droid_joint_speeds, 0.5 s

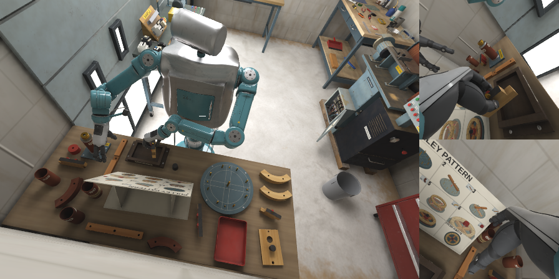R joints 40 48 -15 121 47 -100 33, 472 -313 1114, 0 0 -100, 100 0 0, 96, tips 15 -12 123, 21 106 124, 4 106 125. L joints 71 1 -87 99 47 -60 29, 350 -172 996, 5 -4 -100, -32 95 -6, 17, tips 16 -32 124, 21 -65 125, 4 -62 125. Torso joints 388. Base. Camera 827 110 1877, -55 1 -83, -16 98 11

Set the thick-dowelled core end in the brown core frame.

[0.00, 0.00, 0.00, 0.00, 0.00, 0.00, 0.00, 0.00, 0.000, 0.000, 0.000, 0.000, 0.000, 0.000, 0.000, 0.000, 0.000, -0.05, 0.16, -0.16, -0.09, 0.36, 0.46, -0.80, 0.98, 0.000, 0.000, 0.000, 0.000, 0.000, 0.000, 0.000, 0.000, 0.000, 0.002, 0.000, 0.000, 0.000]
